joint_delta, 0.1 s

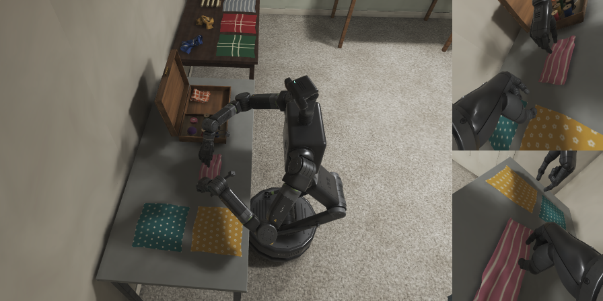R joints 66 24 -67 89 81 -66 -26, 480 7 889, 0 0 -100, 15 99 0, 22, tips 15 21 124, 15 72 125, 6 43 74, -10 40 66, -22 39 59. L joints 38 45 -18 112 68 -87 -9, 459 237 953, 0 0 -100, -71 71 0, 23, tips 15 -20 124, 15 -73 125, 6 -44 74, -9 -40 66, -21 -39 60. Torso joints 291. Base. Camera 286 1060 2336, 6 -62 -78, -100 -7 -2

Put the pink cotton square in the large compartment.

R492492497480513500457501t500500500i499500500m500500500r500499500l500500500 Lt500500500i500500500m500500500r500500500l500500500 B500500500
